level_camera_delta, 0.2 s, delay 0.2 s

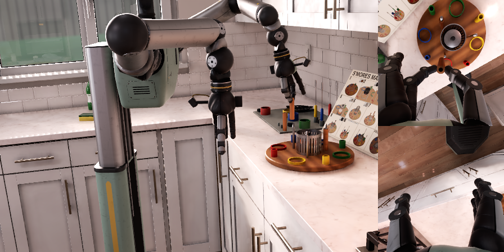R 75 381 1248, 0 100 0, 15 0 99, 126, tips 0 -75 145, 23 74 147, 0 74 147, -23 74 147. L 360 353 1662, 20 98 -6, -50 5 -86, 12, tips 0 16 144, 23 -80 144, 0 -14 146, -23 -89 140. Base. Camera 573, -2 26 97, 100 7 0

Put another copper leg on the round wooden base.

R500500501t500500500i500500500m500500500r500500500 L502503485500504499488t500495498i500500500m500508497r500499499 B500500500
